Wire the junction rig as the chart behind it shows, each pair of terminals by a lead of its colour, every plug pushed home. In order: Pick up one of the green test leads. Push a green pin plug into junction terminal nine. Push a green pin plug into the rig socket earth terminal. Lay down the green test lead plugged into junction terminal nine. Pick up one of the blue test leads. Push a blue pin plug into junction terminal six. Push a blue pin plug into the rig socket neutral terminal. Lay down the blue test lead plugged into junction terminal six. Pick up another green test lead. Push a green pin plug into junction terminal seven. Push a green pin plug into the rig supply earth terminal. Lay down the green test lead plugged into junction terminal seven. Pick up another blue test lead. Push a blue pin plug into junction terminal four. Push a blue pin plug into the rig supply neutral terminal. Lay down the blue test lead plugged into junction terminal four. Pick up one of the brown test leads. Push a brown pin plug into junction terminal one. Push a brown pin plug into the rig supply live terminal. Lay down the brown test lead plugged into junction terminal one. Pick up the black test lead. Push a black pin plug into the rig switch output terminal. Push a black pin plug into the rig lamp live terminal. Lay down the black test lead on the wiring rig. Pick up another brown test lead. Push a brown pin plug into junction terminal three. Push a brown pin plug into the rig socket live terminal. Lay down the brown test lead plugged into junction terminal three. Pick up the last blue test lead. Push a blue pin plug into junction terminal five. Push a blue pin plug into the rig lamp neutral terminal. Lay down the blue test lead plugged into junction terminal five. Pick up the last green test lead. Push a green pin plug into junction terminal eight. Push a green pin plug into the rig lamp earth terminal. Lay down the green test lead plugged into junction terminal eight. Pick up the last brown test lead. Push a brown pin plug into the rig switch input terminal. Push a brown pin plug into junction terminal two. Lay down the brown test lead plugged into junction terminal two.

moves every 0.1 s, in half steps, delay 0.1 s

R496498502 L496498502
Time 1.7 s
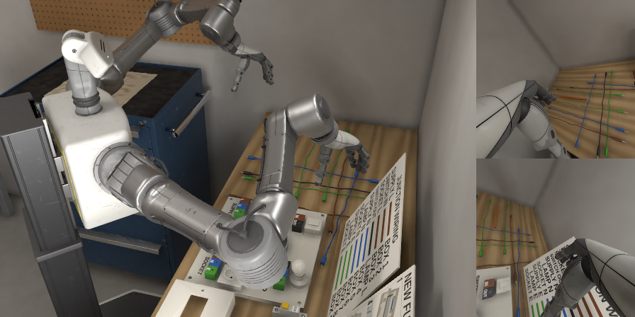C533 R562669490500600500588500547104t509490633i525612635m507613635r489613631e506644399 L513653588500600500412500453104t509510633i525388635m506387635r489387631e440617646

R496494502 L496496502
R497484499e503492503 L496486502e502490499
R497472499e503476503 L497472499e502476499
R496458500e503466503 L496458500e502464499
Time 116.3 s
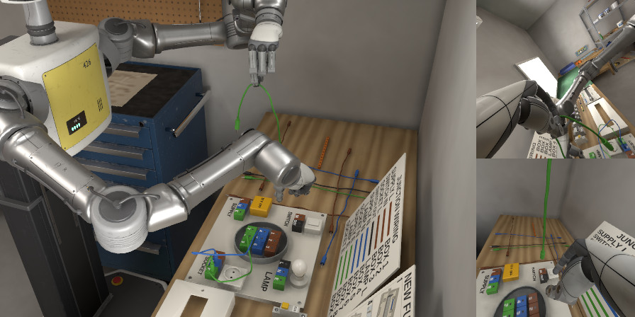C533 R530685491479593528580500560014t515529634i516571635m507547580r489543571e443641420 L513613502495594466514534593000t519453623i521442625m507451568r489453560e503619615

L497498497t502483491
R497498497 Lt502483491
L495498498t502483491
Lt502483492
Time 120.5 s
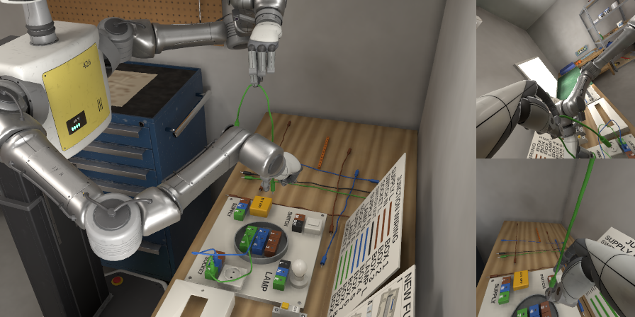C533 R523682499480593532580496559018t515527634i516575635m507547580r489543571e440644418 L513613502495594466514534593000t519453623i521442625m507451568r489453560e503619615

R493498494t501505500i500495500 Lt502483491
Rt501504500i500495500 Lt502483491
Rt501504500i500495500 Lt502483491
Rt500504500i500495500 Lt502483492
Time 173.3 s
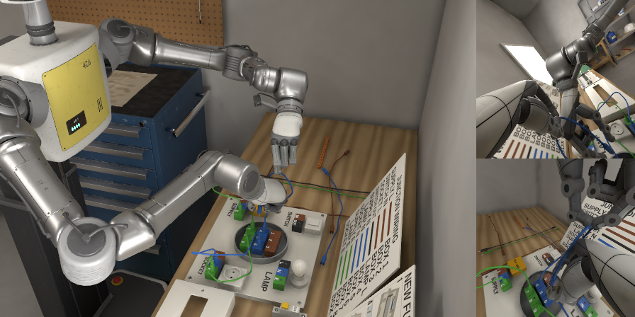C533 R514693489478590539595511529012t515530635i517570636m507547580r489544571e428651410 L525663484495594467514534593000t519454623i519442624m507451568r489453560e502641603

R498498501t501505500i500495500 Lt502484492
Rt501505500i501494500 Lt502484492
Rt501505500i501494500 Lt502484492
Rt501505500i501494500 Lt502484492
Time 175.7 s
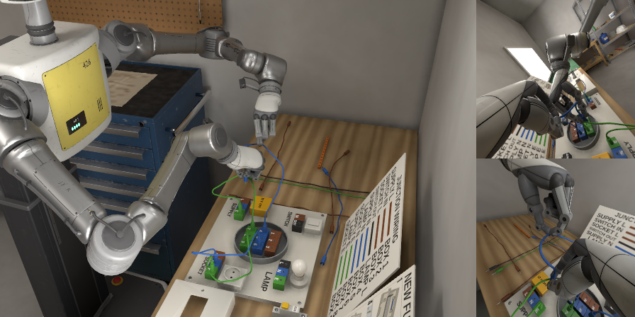C533 R505693526494592538599502511000t517538634i517559635m507548568r489547560e435667431 L516676539496594466514534593000t519454623i519442624m507451568r489453560e477640652

R483556538498510494500t505538481 L486576565t502484492e458512535
R491570515498508494500t505538481 L492582532t502484492
R496574502498508496500t505538481 L497578508t502484492
R497564499500506496500t505538481e475534513 L498566501t502484492
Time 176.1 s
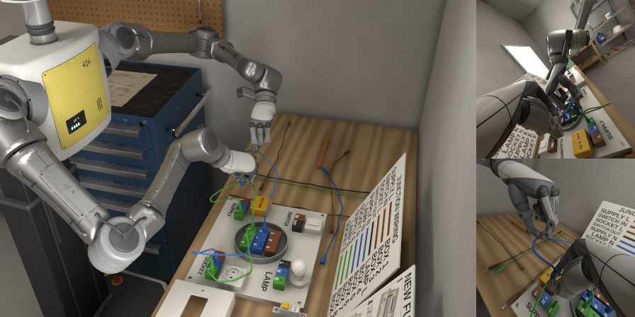C533 R503706532500593536600499504000t517538634i517559635m507548568r489547560e431677438 L514692548495594466514534593000t519454623i519442624m507451568r489453560e470645656

R497546499500504496500t505538481e482522508 L498548501t502484492
R496528500t505538481 L496528500t502484492
R496514500500502500500t505538481 L496512500t502484492
Rt505538481 Lt502484492
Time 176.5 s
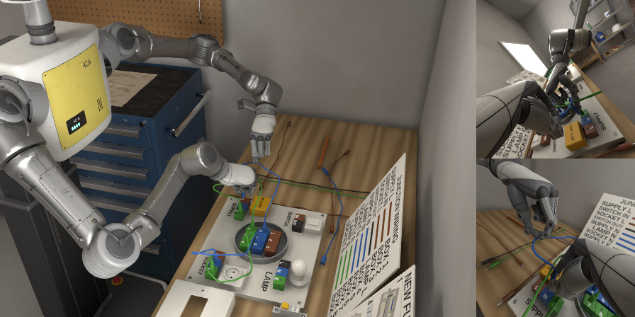C533 R503714532502593536600497502000t517538634i517559635m507548568r489547560e428681439 L514700548495594467514534593000t519454623i519442624m507451568r489453560e469649655

Rt505538481 Lt502484492
Rt505538481 Lt502484492
Rt505538481 Lt502484492
Rt505538481 L497498499t502484492
Rt505538481 Lt502484492
R498496496t505538481 L498498496t502484492
Rt505538481 Lt502484492
Rt505538481 Lt502484492
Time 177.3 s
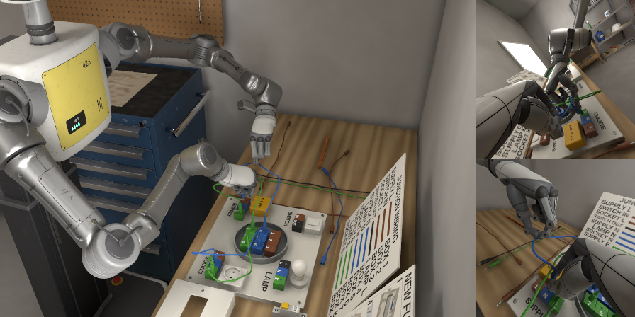C533 R503713531502593536600497502000t517538634i517559635m507548568r489547560e428680439 L514700547495594467514534593000t519454623i519442624m507451568r489453560e469649655

Rt505538481 Lt502484492
Rt505538481 Lt502484492
R497502499t505538481 Lt502484492
R496510500501500497500t505538481 Lt502484492
R496518500t505538481 Lt502484492
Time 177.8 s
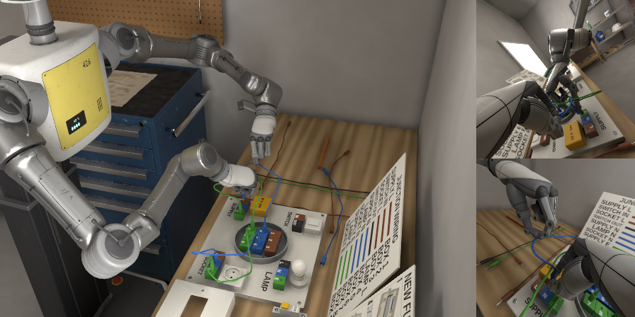C533 R503714531502593536600497502000t517538634i517559635m507548568r489547560e427681439 L514700548495594467514534593000t519454623i519442624m507451568r489453560e469649655

R496520500t505538481 Lt502484492
R497520499t505538481 Lt502484492
R497516499t505538481 Lt502484492
R497514499t505538481 Lt502484492
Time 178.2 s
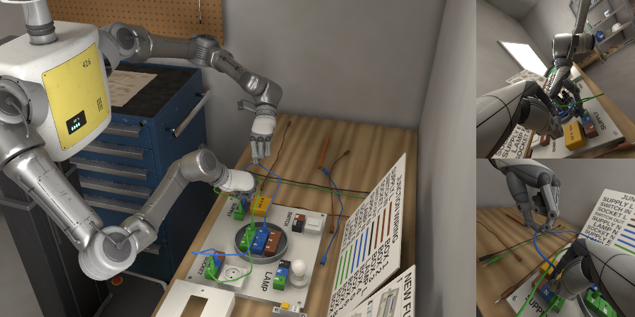C533 R503719532503593536600496502000t517539634i517559635m507548568r489547560e425683440 L514700547495594467514534593000t519454623i519442624m507451568r489453560e469649655

R497510499t505538481 Lt502484492
R497508499t505538481 Lt502484492
Rt505538481 Lt502484492
Rt505538481 Lt502484492
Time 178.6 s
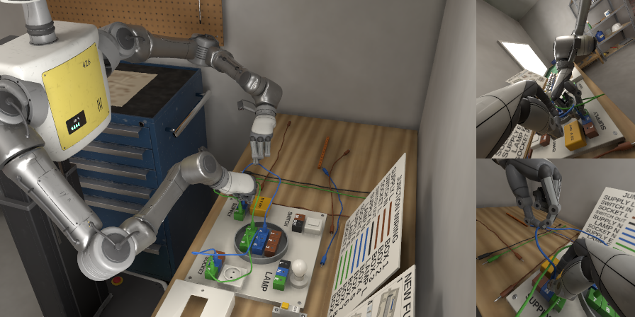C533 R503720532503593536600496502000t517539634i517559635m507548568r489547560e425684440 L514700548495594467514534593000t519454623i519442624m507451568r489453560e469649655

Rt505538481 Lt502484492
Rt505538481 L497498499t502484492
R497504497t505540479i508461476 Lt502484492
R497510497t506541478i509460475 Lt502484492
R495516498t506541478 Lt502484492
R495520498t505541478 Lt502484492
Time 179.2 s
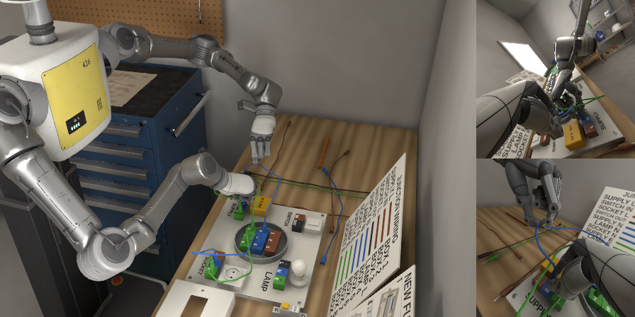C533 R503721532503593537600496502000t517539634i518560635m507548568r489547560e424684440 L514700548495594467514534593000t519454623i519442624m507451568r489453560e469649655

R495522498t505540479 Lt502484492
R494524496t505540479 Lt502484492
R495522498t505540479 Lt502484492
Rt505540479 Lt502484492
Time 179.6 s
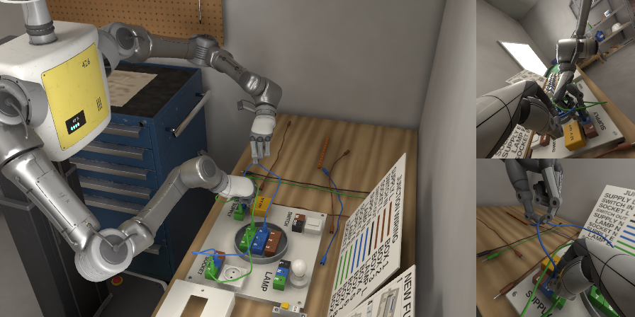C533 R503723532504593537600495502000t517540633i518560635m507548568r489547560e423685441 L514700547495594467514534593000t519454623i519442624m507451568r489453560e469649655

Rt505540479 Lt502484492
Rt505540479 Lt502484492
Rt505539479 Lt502484492
R495516498t504535483i507463480m500501499 Lt502484492
R497508497t503527488i506470485r500500499e504496498 Lt502484492
R499502498t502520493i504477491e507494497 Lt502484492
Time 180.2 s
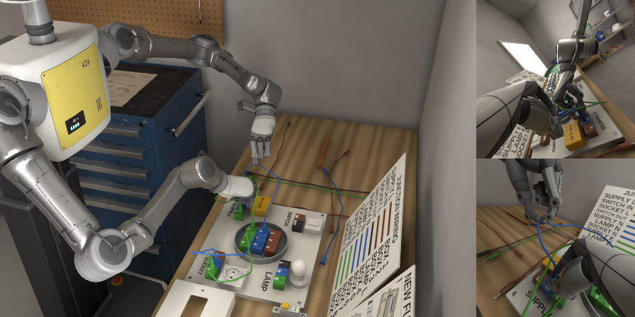C533 R503723531504593537600496502000t517540633i518561636m507549567r489547560e423685440 L514700548495594467514534593000t519454623i519442624m507451568r489453560e469649655

R499498498t501514496i502483494e506494499 Lt502484492
R499496498t501511497i502487496e504496500 Lt502484492
R497494499t501510497i502488496 Lt502484492
R497494499t501509498i502490497r500500501 Lt502484492
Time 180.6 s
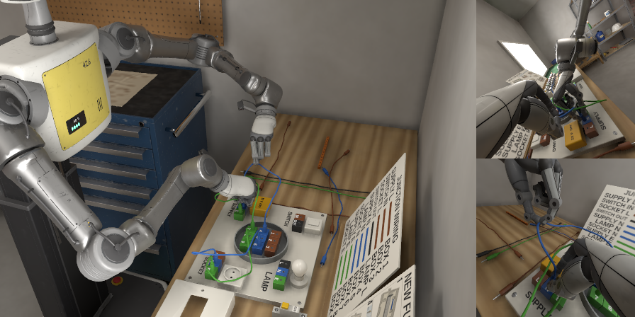C533 R503722531503593536600496502001t516538634i517560636m507549567r489547559e424684440 L514700548495594467514534593000t519454623i519442624m507451568r489453560e469649655

Rt501508498i502491497m500499501r500499501 Lt502484492
Rt501508498i501492497m500499502r500499502 Lt502484492
Rt501507498i501492498m500499503r500499502 Lt502484492
Rt501507498i501493498m500499503r500499503 Lt502484492
Rt501506498i501494498 Lt502484492
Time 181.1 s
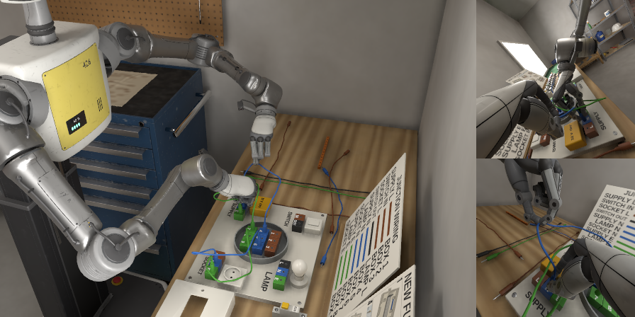C533 R503722531503593536600496502001t516537635i517561636m507548570r489546562e424684440 L514700547495594467514534593000t519454623i519442624m507451568r489453560e469649655

R497494499t500502499i500499499m499500504r500499504 Lt502484492
R498490496t499496499i499507499m499500505r500499506 L490498498t502484492
R498482490t499493499i499510499r500498507 L473498498t502484492
R497468482t499493500i499510500m500500502r500499505 L451498497t502484492
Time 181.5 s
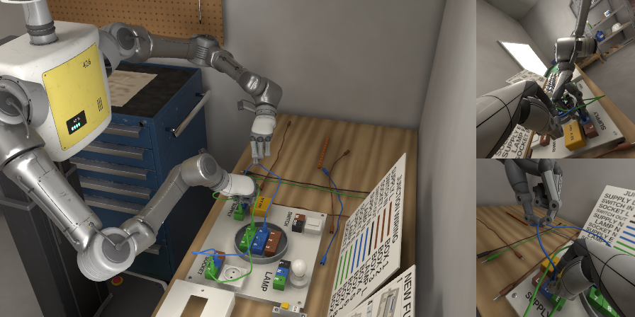C533 R503721531503593536600496502005t516535634i517564635m507547575r489544568e424683439 L513700547495594467514534593000t519454623i519442624m507451568r489453560e469649656

R496446476t499494500i499506500m500500502 L426498495t502484492
R497426473m500500502e521462467 L409502495t502484492
R497414473501498502500m500500502e529452466 L406512494t502484492
R496410480500498504500t500500501m500500502e532450473 L415530495t502484492
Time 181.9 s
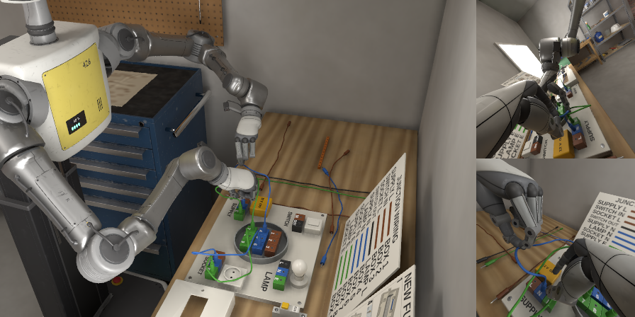C533 R503709526503593537600496502015t515528634i516571635m507547577r489543571e428677433 L498700547496594467514533593000t519454623i519442624m507451568r489453560e462647662

R493410488t500501500m500500502e535450481 L430552495t502484492
R491412495499498503500t500502500m500500502 L446568497t502484492
R490418498499498503500 L462578497t502484492
R491432499 L473574498t502484492
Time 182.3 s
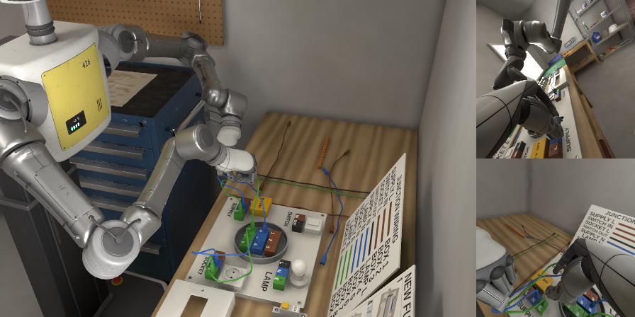C533 R502691524501593536600498503014t515529634i516572635m507547580r489544571e434668430 L485712546495594467514534593000t519454623i519442624m507451568r489453560e456654662

R492454501499500503500 L482554499t502484492
R494472501 L488530498t502484492
L491512499t502484492
Lt502484492
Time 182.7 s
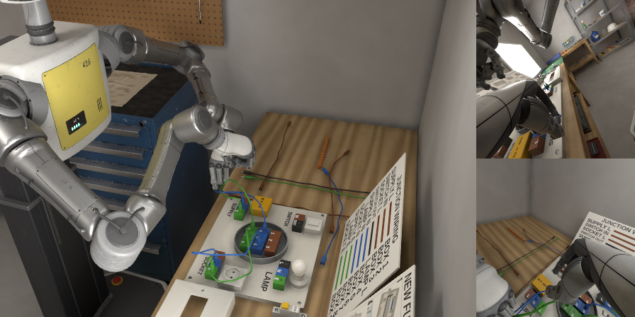C533 R501682524499593536600500503014t515530634i516572635m507547580r489544571e437664430 L482722546495594467514534593000t519454623i519442624m507451568r489453560e454659661

Lt502484492
Lt502484492
Lt502484492
Lt502484492
Lt502484492
R496500500 Lt502484492
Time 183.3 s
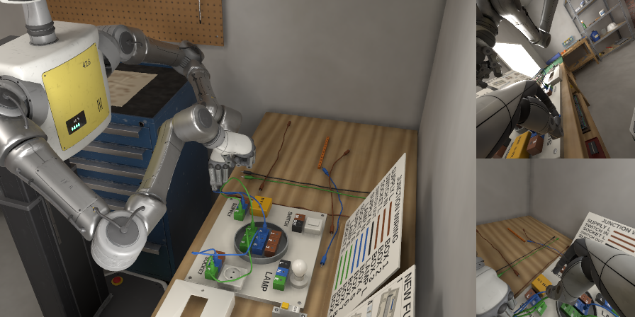C533 R501683524499593536600500503014t515530634i516572635m507547580r489544571e437664430 L482722546495594467514534593000t519454623i519442624m507451568r489453560e454659661

Lt502484492
Lt502484492
Lt502484492
L497500499t502484493
Lt500491498i501508497m500500502r500501501
L497498499t496513508i498487508m500501505r500502505
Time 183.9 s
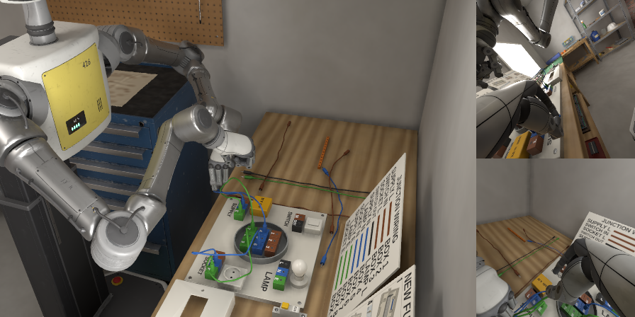C533 R501683524499593536600500503014t515530634i516572635m507547580r489544571e437664430 L482722546495594467514534593000t519454623i519442624m507451568r489453560e454659661

Lt493534511i497471510m500500507r500503510
Lt493536508i497465508m499501509
Lt496525502i499476503m499501508r500501506
Lt498511499i500490501m500501505r500500502
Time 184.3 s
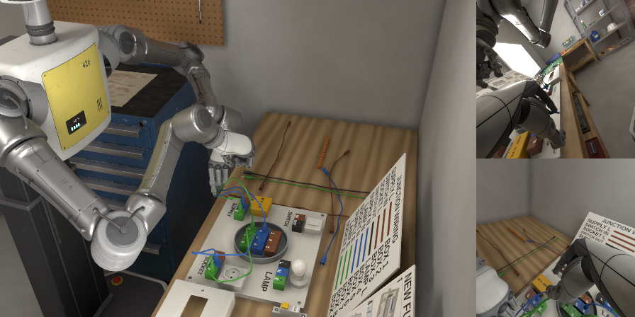C533 R501683524499593536600500503014t515530634i516572635m507547580r489544571e437664430 L482722546495594467514534593038t513486634i516411635m507453577r489457570e454659661

Lt499504499
hold
L497496499
hold
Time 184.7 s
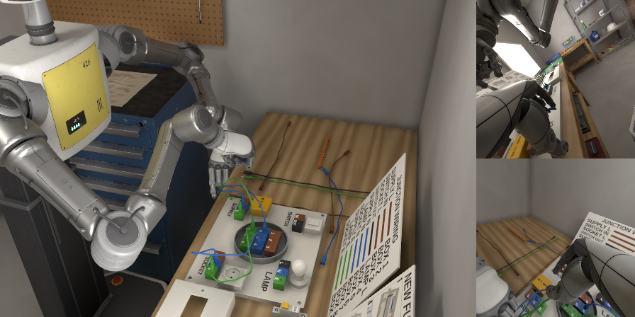C533 R501683524499593536600500503014t515530634i516572635m507547580r489544571e437664430 L482722546495594467514534593047t512492633i516405635m507453580r489457571e454659661

L499492498
L501490497
L501486497
L501482497
